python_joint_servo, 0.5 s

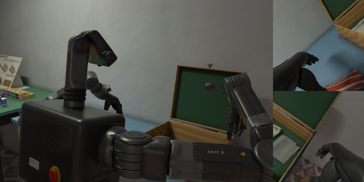R joints 94 61 -60 105 76 -88 41, 534 -296 202, -9 9 -99, 100 0 -9, 59, tips 15 10 124, 24 84 125, 6 84 125, -10 41 66, -21 39 59. L joints 63 61 -32 115 63 -88 33, 516 307 145, -1 -2 -100, -100 9 0, 96, tips 15 10 124, 21 -103 125, 4 -104 125, -12 -104 122, -28 -103 103. Torso joints 175. Base. Camera -436 -654 615, 74 62 -25, 64 -77 -1
right.servo_j([1.637, 1.070, -1.039, 1.828, 1.318, -1.533, 0.723])
right.gripper.move(0.059)
right.move_thumb(0.015, 0.010, 0.124)
right.move_index(0.024, 0.084, 0.125)
right.move_middle(0.006, 0.084, 0.125)
right.move_ring(-0.010, 0.041, 0.066)
right.move_little(-0.021, 0.039, 0.059)
left.servo_j([1.103, 1.066, -0.564, 2.002, 1.096, -1.530, 0.582])
left.gripper.move(0.096)
left.move_thumb(0.015, 0.010, 0.124)
left.move_index(0.021, -0.103, 0.125)
left.move_middle(0.004, -0.104, 0.125)
left.move_ring(-0.012, -0.104, 0.122)
left.move_little(-0.028, -0.103, 0.103)
torso.move(0.175)
base.move(0.000, 0.000, 0.000)

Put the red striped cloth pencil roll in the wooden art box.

right.gripper.move(0.060)
right.move_little(-0.021, 0.040, 0.059)
left.servo_j([0.952, 1.157, -0.551, 2.092, 1.068, -1.409, 0.601])
left.gripper.move(0.085)
left.move_thumb(0.016, -0.001, 0.126)
left.move_index(0.022, -0.099, 0.126)
left.move_middle(0.004, -0.102, 0.125)
left.move_ring(-0.012, -0.100, 0.122)
left.move_little(-0.028, -0.099, 0.104)
